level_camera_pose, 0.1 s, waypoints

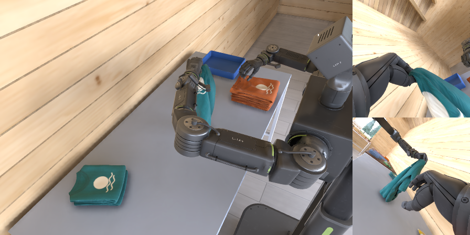R 328 769 1106, -53 77 -36, -63 -64 -44, 40, tips 12 13 105, 18 65 105, 3 66 105, -11 66 103, -23 68 92. L 77 609 975, 22 60 77, -16 80 -58, 1, tips 14 -31 105, 17 -45 106, 4 -43 106, -10 -38 102, -23 -40 92. Base. Camera 981, -3 68 73, 100 5 0
R582692527447577464437436456040t500500500i500500500m500500500r500500500l500500500 L519652494522560577484580442001t500500500i500500500m500500500r500500500l500500500 B500500500

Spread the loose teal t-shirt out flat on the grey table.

R582692526447577464437436456040m500499500l500499500 L516660489523562575482578440000t504465481i498522490m500511494r500499500 B500499500
